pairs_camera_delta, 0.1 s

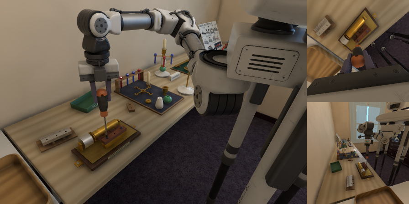R -166 -14 590, -5 86 52, 94 -14 31, 31. Base. Camera 1348, 5 -84 -54

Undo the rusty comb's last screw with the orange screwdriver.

position x=+1 y=+3 z=+2 rotation rx=+0.6 ry=-10.1 rz=-6.4 grip=-30 | base forward=+0 left=+0 turn_left=+0.0
